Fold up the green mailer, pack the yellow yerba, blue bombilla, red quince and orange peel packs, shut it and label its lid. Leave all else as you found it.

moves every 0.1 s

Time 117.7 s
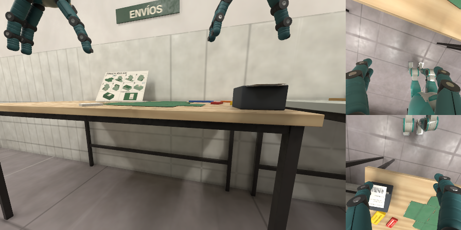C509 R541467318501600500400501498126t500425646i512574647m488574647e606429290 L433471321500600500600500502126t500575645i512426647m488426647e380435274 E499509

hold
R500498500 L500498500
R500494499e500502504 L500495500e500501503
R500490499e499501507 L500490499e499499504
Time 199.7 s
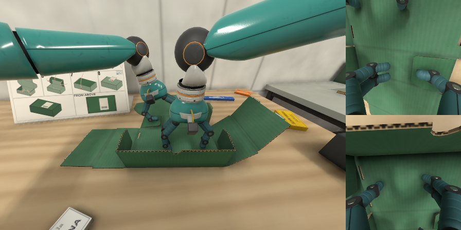C533 R510564310500600501400500498083t500449645i512546646m488552646e578482288 L492561342531595501405531499047t500532629i512468631m488468631e429500284 E500533

L492458502500500503500t500500501e489478507
L482458502t500501501e481480504
L469467502
Rm500499500 L457481501
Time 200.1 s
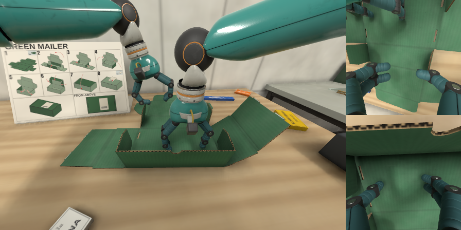C533 R510564310500600501400500498083t500449645i512546646m488552646e578482288 L485544342528596501404528499048t500533630i512468631m488468631e420492285 E500533

L453493497499500501500
L454501490499500502500
L457504486499500503500
L458506484499500504500
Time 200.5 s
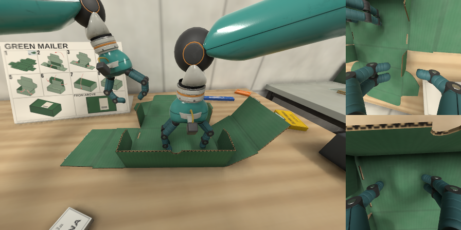C533 R510564310500600501400500498083t500449645i512546646m488552646e578482288 L465542338525597501403525499048t500533630i512468631m488468631e404492279 E500533

L460509482
L464515477
L466520473
L467521473
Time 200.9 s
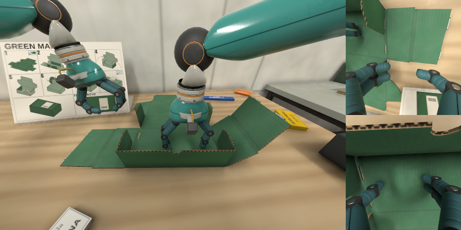C533 R510564310500600501400500498083t500449645i512546646m488552646e578482288 L448548328523597501403523499048t500533630i512468631m488468631e390493268 E500533

L470521475e473500473
L477520478
L482520481
L483520481
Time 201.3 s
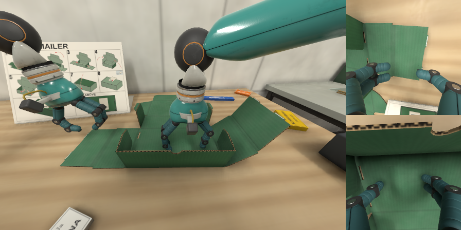C533 R510564310500600501400500498083t500449645i512546646m488552646e578482288 L437556317523597501403523499048t500533630i512468631m488468631e380494257 E500533

L487520486
L494521494
L499517500
L501508502
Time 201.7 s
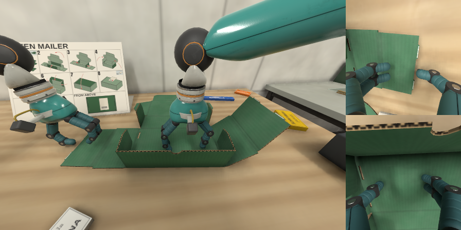C533 R510564310500600501400500498083t500449645i512546646m488552646e578482288 L434564313523597501403523499048t500533630i512468631m488468631e378497253 E500533

hold
L500501501
hold
L499502502
L498502502500500501500
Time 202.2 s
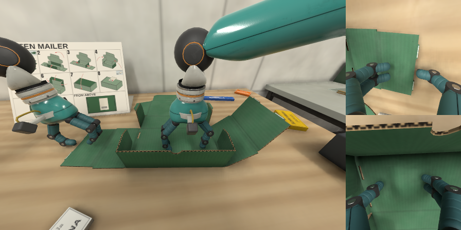C533 R510564310500600501400500498083t500449645i512546646m488552646e578482288 L434565313523597501403523499048t500533630i512468631m488468631e378497253 E500533

L499503502
L500504502
L500505501
L500505501
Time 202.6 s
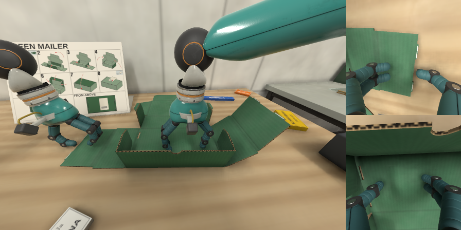C533 R510564310500600501400500498083t500449645i512546646m488552646e578482288 L433566313522597501403522499048t500533630i512468631m488468631e378497253 E500533

L500505501
L500501501
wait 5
L501501502
L506501502499500500500
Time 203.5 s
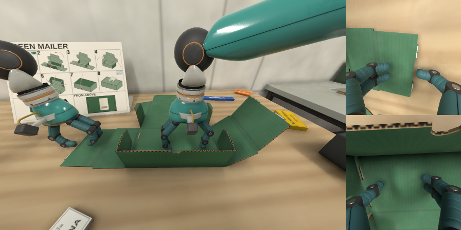C533 R510564310500600501400500498083t500449645i512546646m488552646e578482288 L433566313522597501403522499048t500533630i512468631m488468631e378497253 E500533

L511501502
L512501502
L511501501t500499499
hold
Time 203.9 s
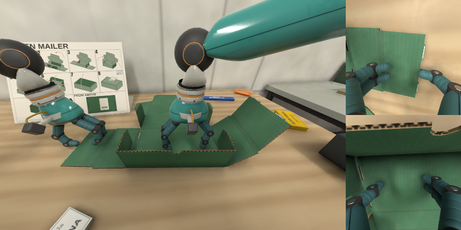C533 R511564310500600501400500498083t500449645i512546646m488552646e578482288 L437566313521598500402521498053t500538630i512468631m488468631e380498255 E500533

Lt500494499
L506500501t500492499
L507496501t500491499
L508492501t500490498
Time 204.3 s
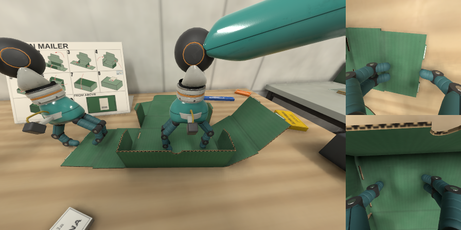C533 R511564310500600500400500498083t500449645i512546646m488551646e578482288 L437565313521598500402521498054t500539631i512468631m488468631e380498255 E500533

L509488502t500488498
L510485502t500487497
L512483501t500486497
L513483501t500485497
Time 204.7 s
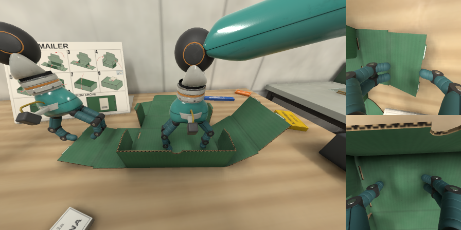C533 R511564310500600501400500498083t500449645i512545646m488551646e578482288 L438559313521598500402521498054t500539631i512468631m488468631e380495256 E500533

L514484502t500484498
L514486502
L515488502t500485498
L515491502
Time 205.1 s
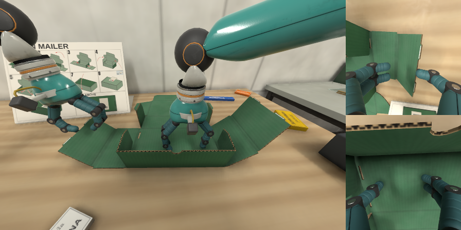C533 R511564310500600501400500498083t500449645i512546646m488551646e578482288 L441551313521598500402521498046t500531630i512468631m488468631e380493258 E500533

L514493502
L514494502t500496501
R503517499 L513495502t500500502
L508497502t500507501
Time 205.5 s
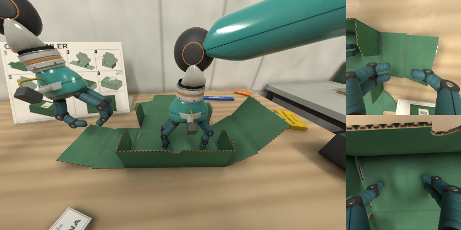C533 R510564310500600500400500498083t500449645i512546646m488552646e577482288 L447548313522598500403522498038t500523630i512468631m488468631e382493260 E500533

Lt500509500
Lt500508500
hold
L499500502t500502500
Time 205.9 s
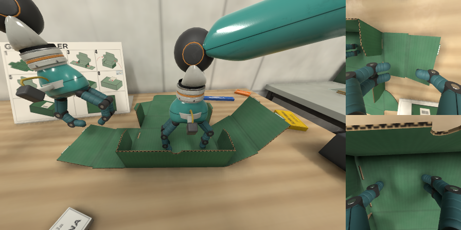C533 R510564310500600501400500498083t500449645i512546646m488552646e577482288 L448547313522597500403522499047t500532630i512468631m488468631e382493261 E500533

L495495501
L490491501
L484499501
L480511501
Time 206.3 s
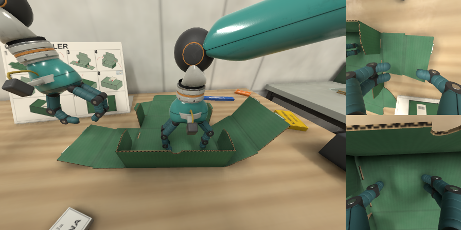C533 R510564310500600501400500498083t500449645i512546646m488552646e577482288 L443545313522597500403522499048t500533630i512468631m488468631e380491259 E500533

L478517501
L479518501
L483520501
L488522502
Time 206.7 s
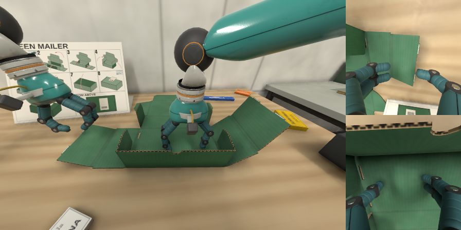C533 R510564310500600501400500498083t500449645i512546646m488552646e577482288 L435552313523597500403523499048t500533630i512468631m488468631e377492254 E500533

L491524501
L493523501
L496522501
L502520502
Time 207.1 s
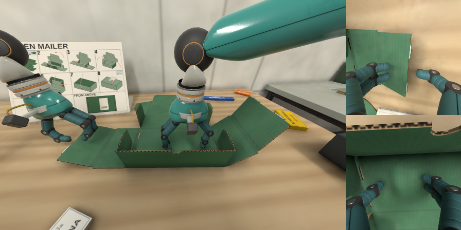C533 R510564310500600501400500498083t500449645i512546646m488552646e577482288 L432562313523597500403523499048t500533630i512468631m488468631e377496252 E500533

L512514501
L522506502
L526501502
L526500502
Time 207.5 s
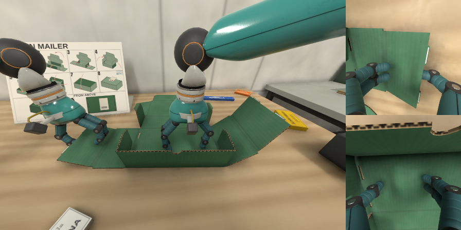C533 R510564310500600501400500498083t500449645i512546646m488552646e577482288 L439565313522597500403522499048t500533630i512468631m488468631e381499255 E500533

L526500502
L526500501
L521492501
L517482502
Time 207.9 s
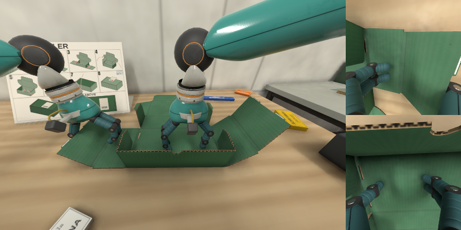C533 R510564310500600501400500498083t500449645i512546646m488552646e578482288 L448564314522598500402522498050t500535630i512468631m488468631e385501259 E500533

L517476501t500497499
L519470502
L521470502t500496499
L524472502t500496499
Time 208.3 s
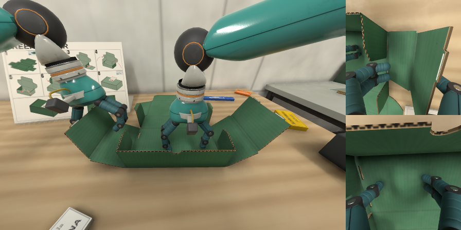C533 R510564310500600501400500498083t500449645i512546646m488551646e578482288 L456551314522598500402522498050t500535629i512468631m488468631e388497264 E500533

L528475502
L531479502
L534485502t500497500
L536490502
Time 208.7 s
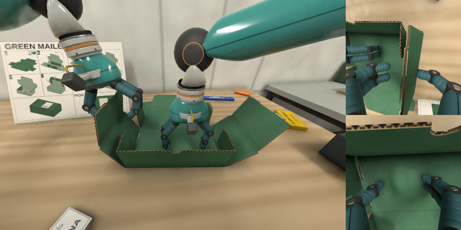C533 R510564310500600501400500498083t500449645i512546646m488551646e577482288 L469542314522597500403522498048t500533629i512468631m488468631e396495272 E500533

L533495502
L527498502
L517500502
hold
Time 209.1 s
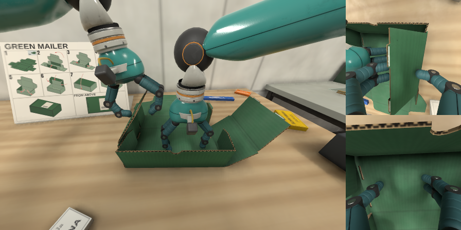C533 R510564310500600501400500498083t500449645i512546646m488552646e577482288 L481540314522598500403522498047t500532629i512468631m488468631e404496277 E500533

Lt500500501
L498501502
L486500502t500501501
L470500501
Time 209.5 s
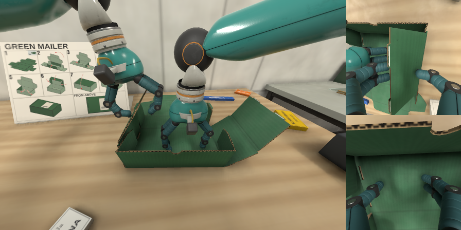C533 R510564310500600501400500498083t500449645i512546646m488552646e577482288 L478540314522597500403522499047t500532630i512468631m488468631e402496276 E500533

L460502501t500501501e470493483
L458504501e469492481
L460499501
L463491501t500500499
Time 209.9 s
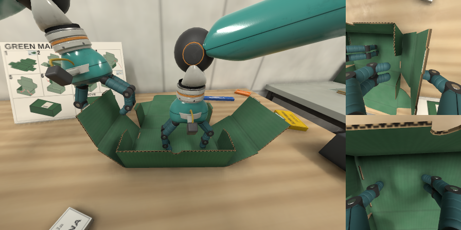C533 R510564310500600501400500498083t500449645i512546646m488552646e578482288 L461540314523597500403523499048t500533631i512468631m488468631e389492268 E500533

L468480501
L473473501
L481471502499501501500
L489473502499500502500
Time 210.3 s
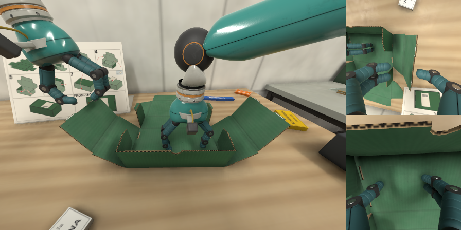C533 R510564310500600501400500498083t500449645i512546646m488552646e578482288 L449529313522597500403522499048t500533630i512468631m488468631e382485264 E500533

L495482502
L498494502500500501500
L500501502
hold
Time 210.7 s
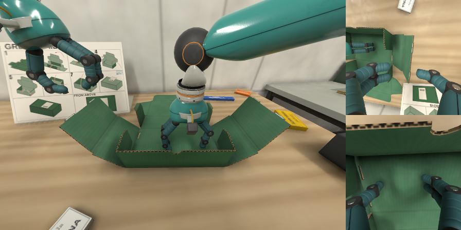C533 R510564310500600501400500498083t500449645i512546646m488552646e577482288 L448524313521598500402521499048t500533630i512468631m488468631e382482264 E500533

hold
hold
L510505519499500503500t500493500i500507500m500508500
L520509535499500506500t500499500i500502499m500502499
R503518499 L524510542500500507500t500493497i500506498m500507498
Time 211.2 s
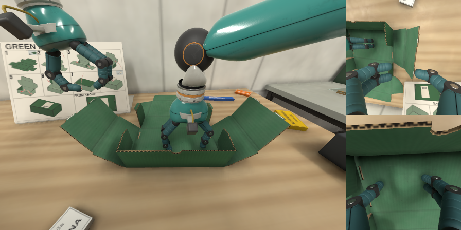C533 R510564310500600501400500498083t500449645i512546646m488552646e578482288 L452526320517599499401517499041t500530630i512472631m488472631e389483271 E500533

L524511541500500507500t500495500i500505500m500505500
L525516538500500507500
L526520535500500506500i500504501m500504501
L526523534501500506500t500498500
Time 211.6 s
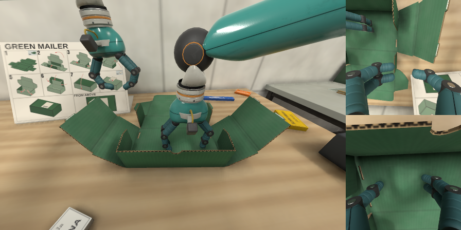C533 R510564310500600501400500498083t500449645i512546646m488552646e577482288 L462532336507600499400507499031t500525630i512476631m488477631e408484283 E500533

L525525532501500506500t500496497i500505498m500505498
L519530524501500504500t500489495i500510496m500510496
L512534515501500503500t500500499i500501500m500501500
L505524508t500503503i500497502m500497502
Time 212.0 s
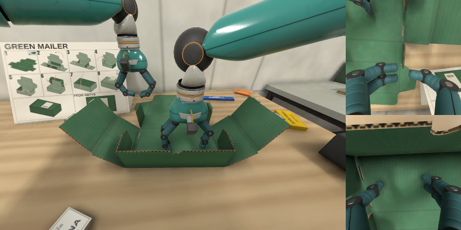C533 R510564310500600501400500498083t500449645i512546646m488552646e577482288 L470542346501600499400501499018t500518626i512483628m488483628e425486288 E500533

L501509504t500505503
Lm500497501
hold
L500504501
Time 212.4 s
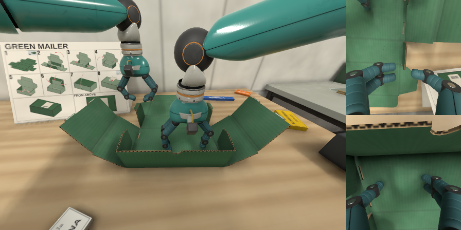C533 R510564310500600501400500498083t500449645i512546646m488552646e577482288 L470546347500600500400500499027t500523629i512479631m488479631e426487288 E500533

L500512501
L501521501500499499500
L501525501
L500524501
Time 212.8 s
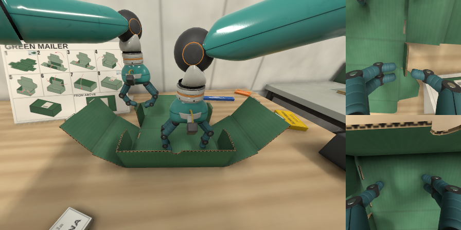C533 R510564310500600501400500498083t500449645i512546646m488552646e577482288 L471553347500600500400500498027t500523629i512478631m488478631e427491287 E500533

L500515501
hold
L500502502
hold
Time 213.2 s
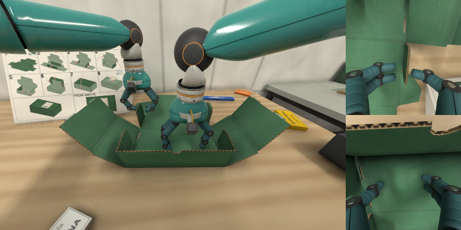C533 R510564310500600501400500498083t500449645i512546646m488552646e577482288 L471556347501600500400501498027t500523629i512478631m488478631e427493286 E500533

Lt500494500i500504500m500504500
L500501501i500505500m500505500
Lt500494500i500505500m500505500
Li500505500m500505500
